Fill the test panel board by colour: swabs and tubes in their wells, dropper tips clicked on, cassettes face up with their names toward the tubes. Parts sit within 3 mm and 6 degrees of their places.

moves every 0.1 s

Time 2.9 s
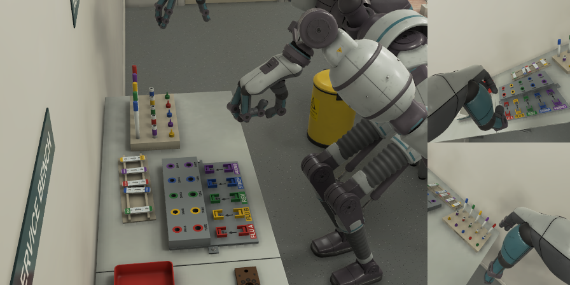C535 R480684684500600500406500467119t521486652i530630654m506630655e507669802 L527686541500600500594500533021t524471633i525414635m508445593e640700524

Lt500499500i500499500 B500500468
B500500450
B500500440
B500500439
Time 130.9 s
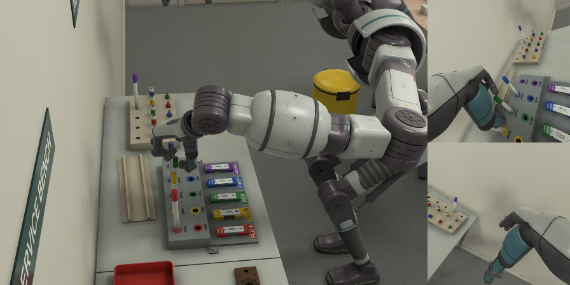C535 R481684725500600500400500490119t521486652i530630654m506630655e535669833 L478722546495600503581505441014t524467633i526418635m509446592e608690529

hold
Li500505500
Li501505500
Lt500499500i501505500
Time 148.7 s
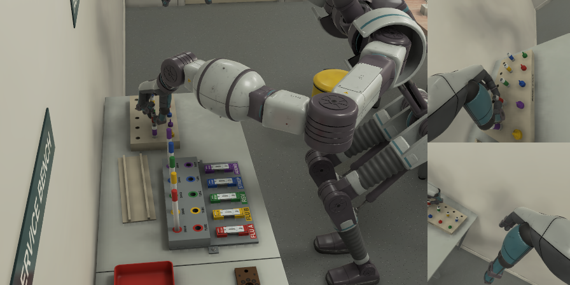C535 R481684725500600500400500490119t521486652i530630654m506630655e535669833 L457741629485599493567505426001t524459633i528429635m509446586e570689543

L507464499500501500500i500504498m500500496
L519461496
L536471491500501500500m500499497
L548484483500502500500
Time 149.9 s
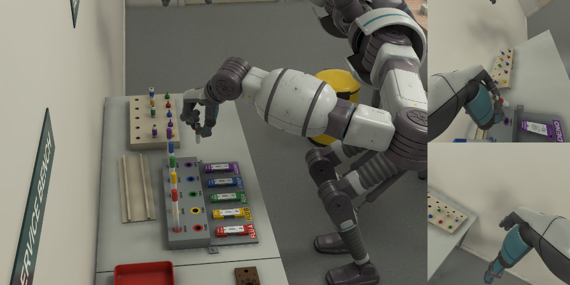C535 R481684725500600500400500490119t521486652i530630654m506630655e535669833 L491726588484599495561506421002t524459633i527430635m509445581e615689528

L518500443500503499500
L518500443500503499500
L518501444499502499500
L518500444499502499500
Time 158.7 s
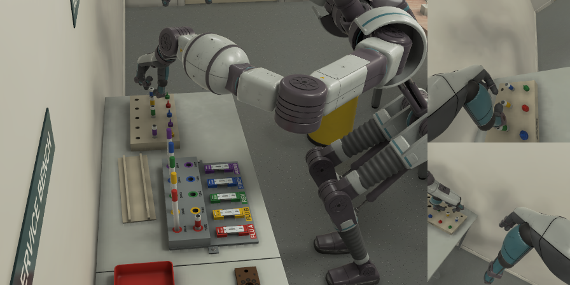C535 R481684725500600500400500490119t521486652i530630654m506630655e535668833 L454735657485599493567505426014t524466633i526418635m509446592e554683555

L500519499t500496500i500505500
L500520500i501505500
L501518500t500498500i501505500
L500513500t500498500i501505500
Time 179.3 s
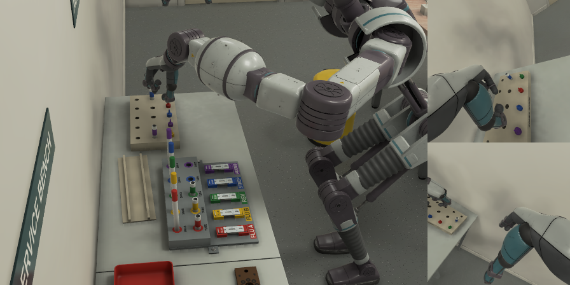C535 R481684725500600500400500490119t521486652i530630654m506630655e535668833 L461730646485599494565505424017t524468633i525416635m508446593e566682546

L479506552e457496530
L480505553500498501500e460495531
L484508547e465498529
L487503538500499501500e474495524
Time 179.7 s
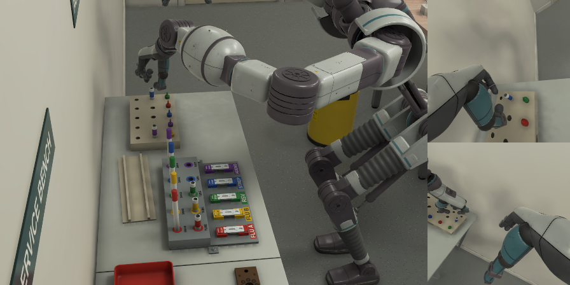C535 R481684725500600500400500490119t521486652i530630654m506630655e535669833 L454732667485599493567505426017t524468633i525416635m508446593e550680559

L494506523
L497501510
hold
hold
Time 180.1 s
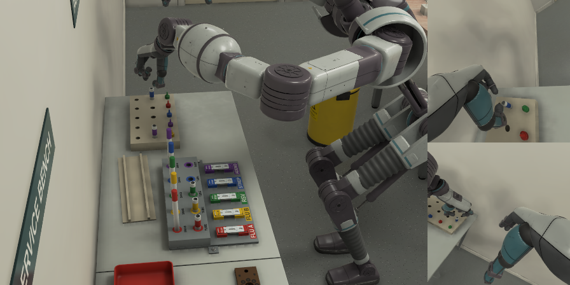C535 R481684725500600500400500490119t521486652i530630654m506630655e535668833 L453733671485599493567505426017t524468633i525416635m508446593e545680564

hold
hold
L500506500t500498500i500502500
L500513499t500495500i501505500
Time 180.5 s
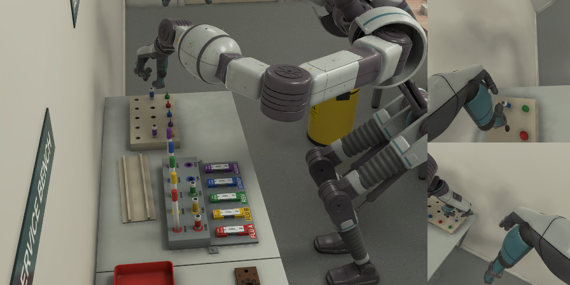C535 R481684725500600500400500490119t521486652i530630654m506630655e535668833 L453735671485599493567505426015t524467633i526417635m508446593e545680563

L500520499i501505500
L500521499i501505500
L500518500t500498500i500505500
L500512500i500505500
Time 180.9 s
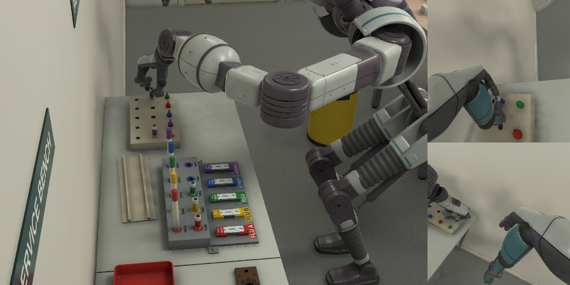C535 R481684725500600500400500490119t521486652i530630654m506630655e535668833 L452742671485599494567505426007t524463633i526424636m508446593e545684563

L501506501t500498500i501505500
Lt500497500i501505500
L500500500t500496500i501505500
Lt500496500i500505500
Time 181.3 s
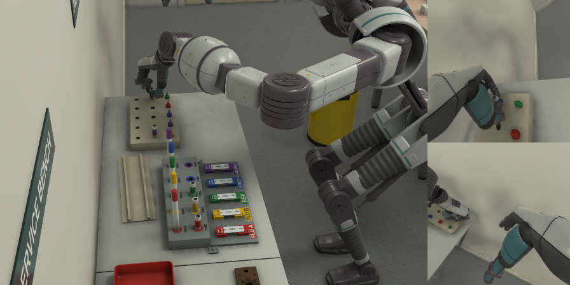C535 R481684725500600500400500490119t521486652i530630654m506630655e535668833 L453743671485599494567505426002t524460634i527429636m508446593e545685563

Lt500499499i500501499
Lt500498498i500503498m500500496
L500499500
L500493500t501495498i501504498m500500496e500494500
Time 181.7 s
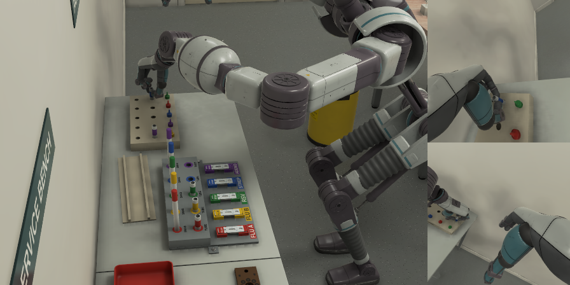C535 R481684725500600500400500490119t521486652i530630654m506630655e535668833 L453743671485599494567505426002t524460633i527430635m508446589e545685563

L500483500m500500496e501488500
L501471499m500500496
L503460496m500500496
L510460485500501500500t500496499m500500496
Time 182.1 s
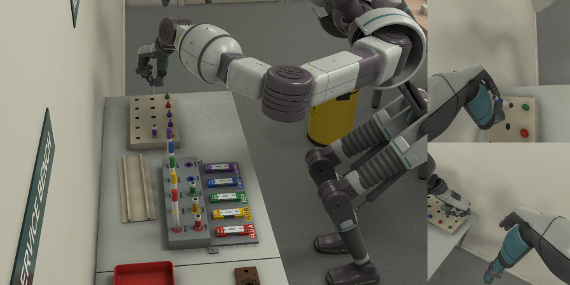C535 R481684725500600500400500490119t521486652i530630654m506630655e535669833 L453731670485599493567505426001t524459633i528430635m508446584e546680563

L515462473500502500500e523486481
L521475461m500499497e533492475
L525486454500502499500e539500470
L528496451500502499500e542507469
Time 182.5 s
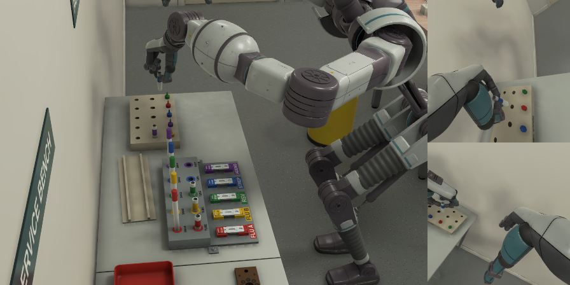C535 R481684725500600500400500490119t521486652i530630654m506630655e535669833 L462721653484599494564506424002t524459633i528430635m508445581e558677552

L527499451500502499500e544508470
L527501451500502499500e545509473
L528501451500503499500e546510474
L528501451e546510477
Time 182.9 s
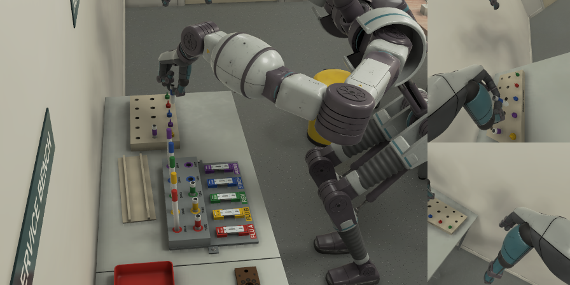C535 R481684725500600500400500490119t521486652i530630654m506630655e535669833 L473721633484599495562506422002t524459633i528430635m508445580e577681540

L527500451500502499500e545510480
L527500451500503499500e546509482
L527501451500503499500e546509484
L528500451500502499500e545508487
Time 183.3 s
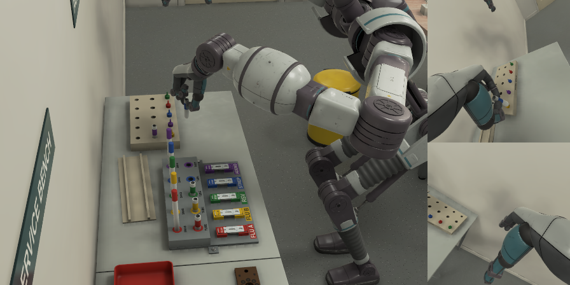C535 R481684725500600500400500490119t521486652i530630654m506630655e535669833 L484721613484599495559506420002t524459633i528430635m508445580e596685532

L528501452499502499500e544508489
L527500452499503499500e543508492
L527500451500503499500e541508494
L525501450500502499500e539507495
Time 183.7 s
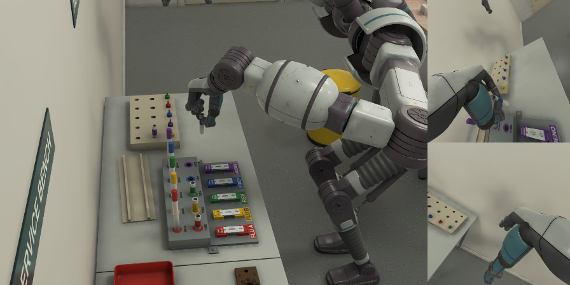C535 R481684725500600500400500490119t521486652i530630654m506630655e535669833 L495721593484599496556506417002t524459633i528430635m508445580e614688528

L521504450500502499500
L510510450500502499500
L497517451500502499500
L480523458
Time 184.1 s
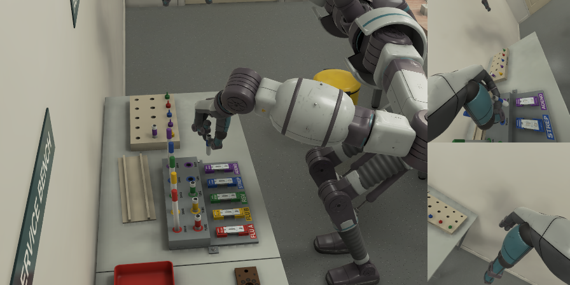C535 R481683725500600500400500490119t521486652i530630654m506630655e535669833 L498725575484599496554506416002t524459633i528430635m508445580e624691527

L470525468499501500500
L471521480499501500500
L479515487
L489507495
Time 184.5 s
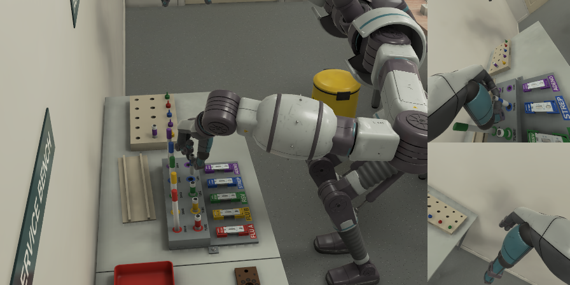C535 R481684725500600500400500490119t521486652i530630654m506630655e535669833 L487734564484599497553505415002t524459633i528430635m508445580e616692528

L496502498
hold
hold
L499505501
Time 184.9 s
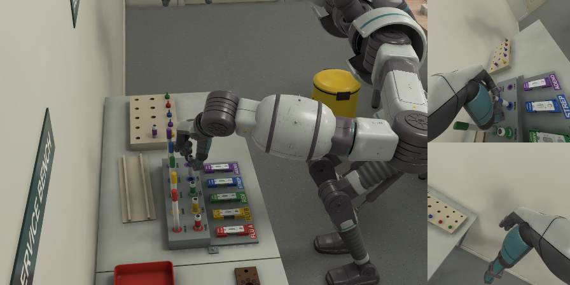C535 R481684725500600500400500490119t521486652i530630654m506630655e535669833 L486734564484599496553505415002t524459633i528430635m508445580e615692528

L499510500
L499512500
L500510500
L500512500
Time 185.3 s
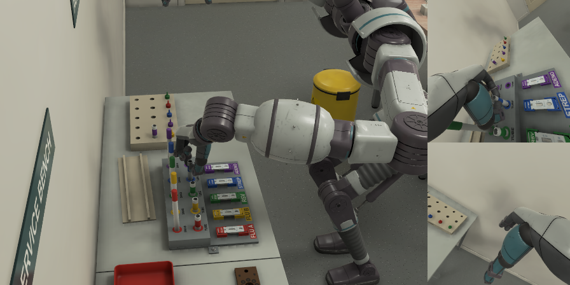C535 R481684725500600500400500490119t521486652i530630654m506630655e535669833 L486738564484599496553505415002t524459633i528430635m508445580e615692528

L500513500t502496499e501498499
L499513500
L499509500
L500506500
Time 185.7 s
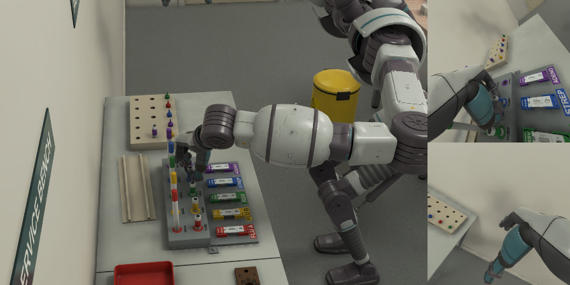C535 R481684725500600500400500490119t521486652i530630654m506630655e535669833 L486743564484599496553505415002t525459633i528430635m508445580e615692528

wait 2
L500502500t500498499i500502499
Lt500499500i500501500
Lt500501500i500499500
hold
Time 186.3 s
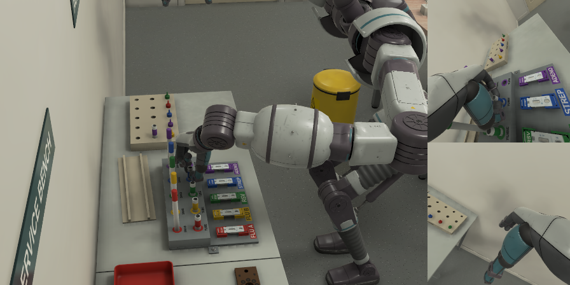C535 R481684725500600500400500490119t521486652i530630654m506630655e535669833 L486743564484599496553505415003t525460633i527429636m508445580e616692528

Lt500501500i500499500
Lt500502500i500499500
Lt500505500i499494500m500500501
Lt500508500i499489499m500501506
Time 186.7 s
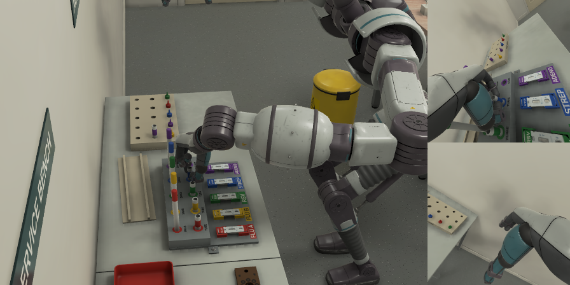C535 R481684725500600500400500490119t521486652i530630654m506630655e535669833 L486744564484599496553505415007t524463633i527426636m508445581e615692528

Lt500508501i499489500m500501509
Lt500503500i499494500m500501508
Lm500500506
Lt500498500
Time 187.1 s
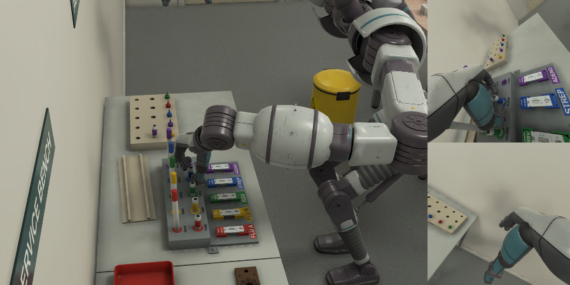C535 R481684725500600500400500490119t521486652i530630654m506630655e535669833 L486744564484599496553505415017t524469633i526416635m508446591e616692528

hold
Lm500500501
L500499500
hold
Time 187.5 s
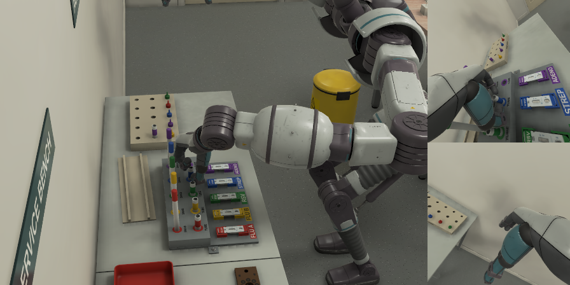C535 R481684725500600500400500490119t521486652i530630654m506630655e535669833 L486743564484599496553505415016t524468634i526416635m508446592e616692528

L500499500
L500499500
L500494500
L500485500
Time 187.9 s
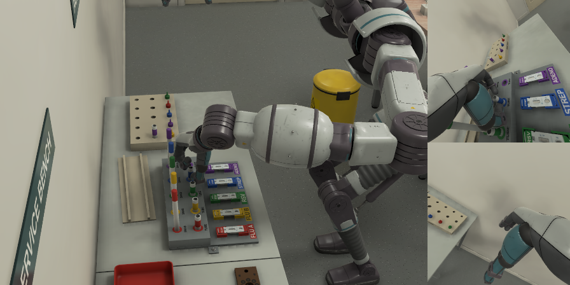C535 R481684725500600500400500490119t521486652i530630654m506630655e535669833 L486742564484599496553505415016t524467634i526416635m508446593e616692528

L506474502
L516466506500499500500
L526469513500498500500
L534483521500497500500
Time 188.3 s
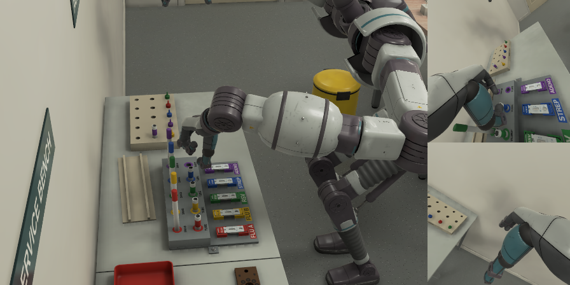C535 R481684725500600500400500490119t521486652i530630654m506630655e535669833 L491731567484599496554505416016t524467634i526416635m508446593e621691527

L522495529500497500500
L496500536500496499500
L471501540501496499500
L460501539501496499500e456493503
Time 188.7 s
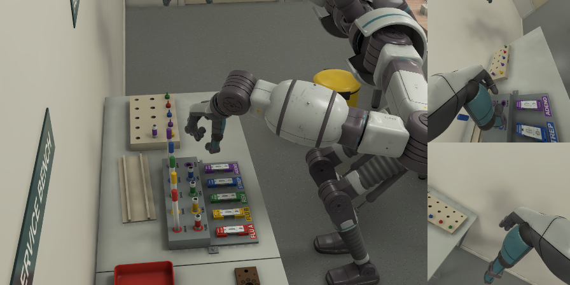C535 R481683725500600500400500490119t521486652i530630654m506630655e535669833 L493729580484599495559505419016t524467634i526416635m508446593e619691527

L458501536500496500500e453491506
L459499534500496501500e454492508
L459500534500496501500e453493510
L459501535500497501500e454492512
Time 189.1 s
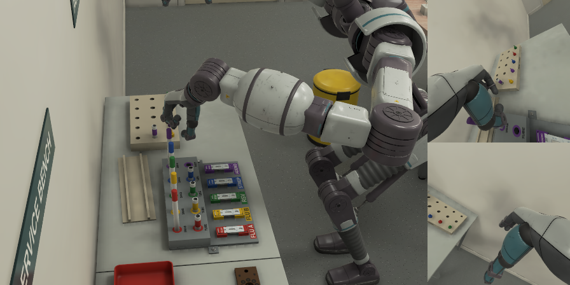C535 R481683725500600500400500490119t521486652i530630654m506630655e535669833 L476729595485599494563505423016t524467634i526416635m508446593e600688531

L460504537500497501500
L462506538500497501500
L469508534500497501500
L478508528
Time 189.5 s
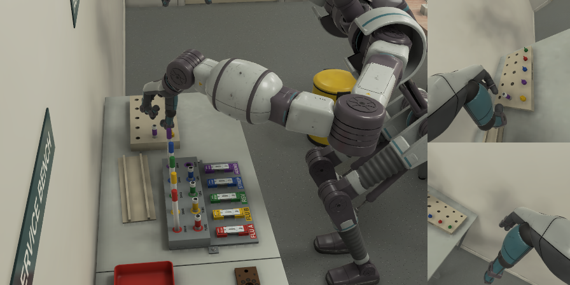C535 R481684725500600500400500490119t521486652i530630654m506630655e535668833 L461731611486599494566505425016t524467634i526416635m508446593e582686537

L487505518
L494502508
hold
hold
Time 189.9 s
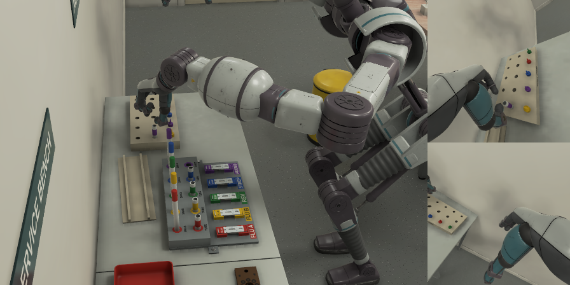C535 R481684725500600500400500490119t521486652i530630654m506630655e535668833 L458733616485599494567505426016t524467634i526416635m508446593e578686539

hold
L501508500t499497499i500503500e502499499
L501516500t500495499i501505500e502500499
L501521499t500496500i501505500
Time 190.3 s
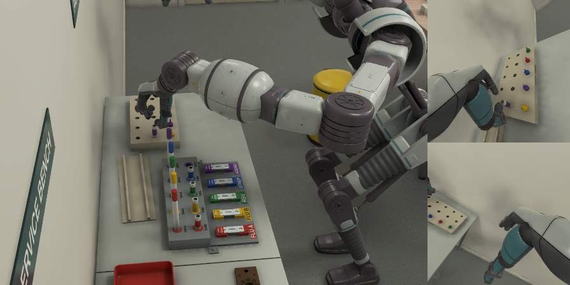C535 R481684725500600500400500490119t521486652i530630654m506630655e535669833 L458736616485599494567505426012t524465633i526419635m508446593e578686539

L501521499i500505500
L501518499t500499500i500505500
L500513500t500498500i501505500
L500506500t500497500i501505500
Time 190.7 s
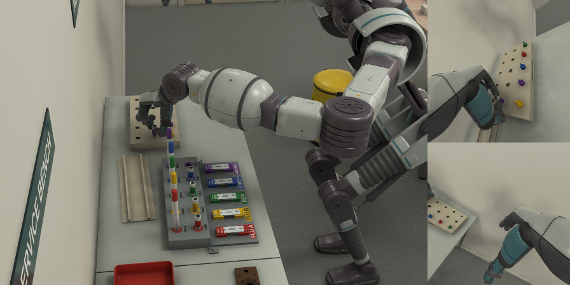C535 R481684725500600500400500490119t521486652i530630654m506630655e535669833 L459743615485599494567505426006t524462633i527425635m508446593e578689539

L500502501t500497500i501505500
Lt500496500i500505500
Lt500500499i500501500
Lt500498498i500502498m500500498
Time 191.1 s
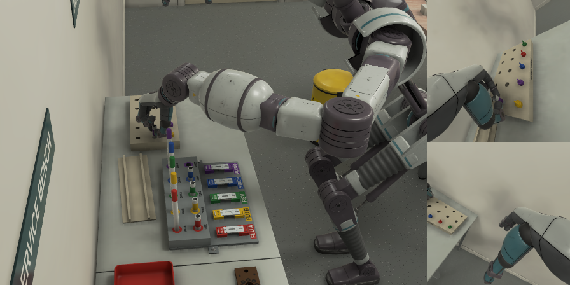C535 R481684725500600500400500490119t521486652i530630654m506630655e535669833 L459744615485599494567505426002t524460634i527429636m508446593e578689539

Lt500497498m500501496
L500499500t501496499i501504499
L500493500m500500496
L501485499m500500496
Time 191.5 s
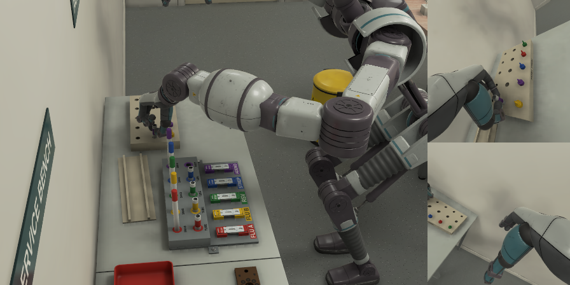C535 R481684725500600500400500490119t521486652i530630654m506630655e535669833 L459743615485599494567505426001t524460633i527430635m508447589e578689539

L504476496t500496499i500503498m500500496
L510472491500501500500m500500496
L522477482500503500500e524495490
L534486472500504500500m500499497e537498486
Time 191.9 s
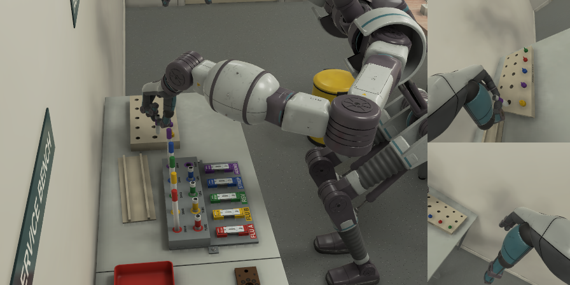C535 R481684725500600500400500490119t521486652i530630654m506630655e535669833 L463733612484599494565506424001t524459633i527429635m509446583e583687537

L539494466500505499500e545503484
L540496465500506499500e545504486
L540502465500506499500
L538502464500506499500
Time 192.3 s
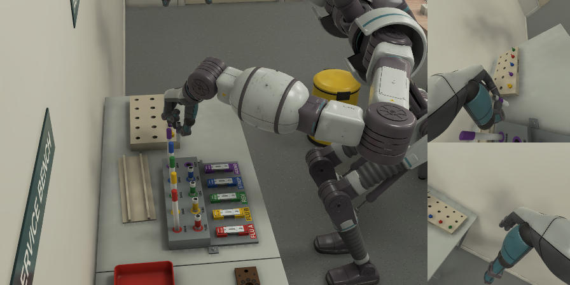C535 R481684725500600500400500490119t521486652i530630654m506630655e535669833 L479731597483598494559505420001t524459633i527429635m509445581e602688530

L530504461500506499500
L520506460500505499500
L504507469500503499500
L492506481500502499500
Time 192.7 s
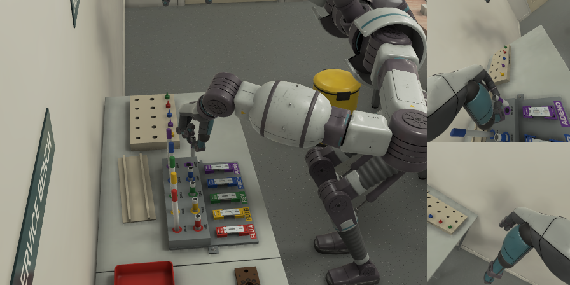C535 R481683725500600500400500490119t521486652i530630654m506630655e535669833 L487733582483598496554506416001t524459633i527429635m509445581e613691528

L490504492
hold
hold
hold
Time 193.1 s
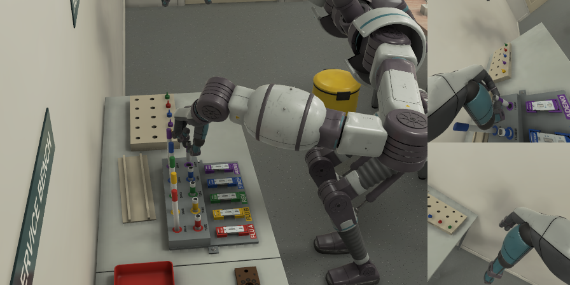C535 R481684725500600500400500490119t521486652i530630654m506630655e535669833 L484734580484599496553505415001t524459633i527429635m509445581e611691528

hold
hold
L498506499502500499500
L497511498503500499500
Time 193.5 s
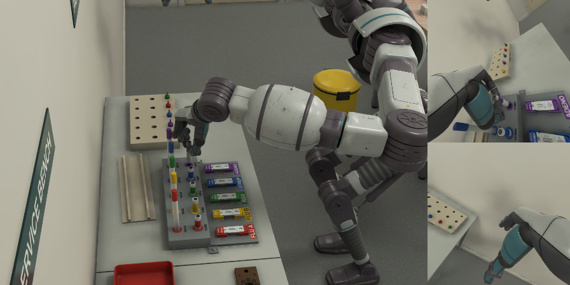C535 R481684725500600500400500490119t521486652i530630654m506630655e535669833 L484734580484599496553505415001t524459633i527429635m509445581e611691528

L498513499
L499511499
L500511500
L500513500
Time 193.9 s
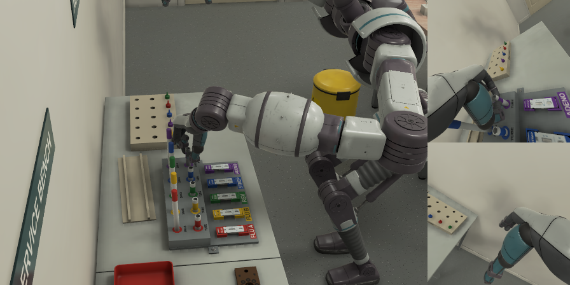C535 R481684725500600500400500490119t521486652i530630654m506630655e535669833 L484739580485599498553507415001t524459633i527429635m509445581e611692528

L500513500
L500511499e499499500
L500506499e500497500
hold
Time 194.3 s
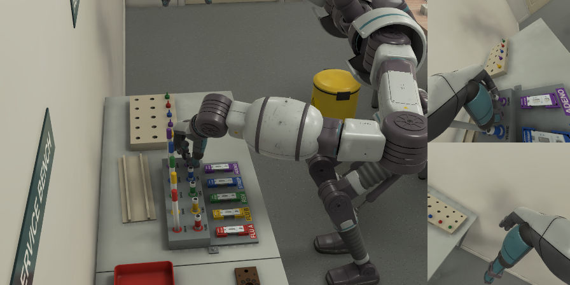C535 R481684725500600500400500490119t521486652i530630654m506630655e535669833 L484744580485599498553507415001t524459633i527430635m509445581e611692528

Lt501498499
Li501502499m500500502
Lt500499500i500502500
Lt500499500i500501500m500500501
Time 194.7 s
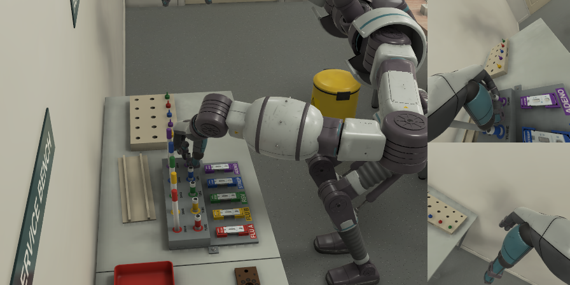C535 R481684725500600500400500490119t521486652i530630654m506630655e535669833 L484744580485599498553507415002t524460633i527430635m509445583e611692528

L500501500t499500500i499500500m500500499
Lt500501500i500499500
Lm500500499
Lt501501500i500499500
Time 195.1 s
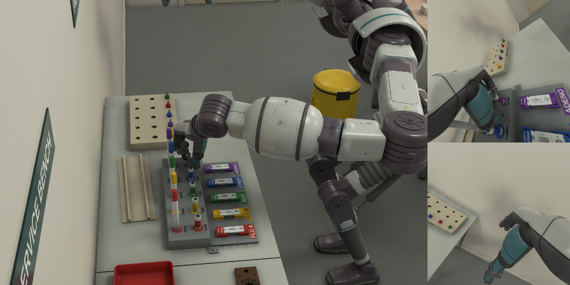C535 R481684725500600500400500490119t521486652i530630654m506630655e535669833 L484744580485599498553507415004t524461633i527428635m509445582e611692528

Lt500503500i499497500
Lt500507500i499491500m500500503
Lt500509500i499488499m500501507
Li499491500m500500507
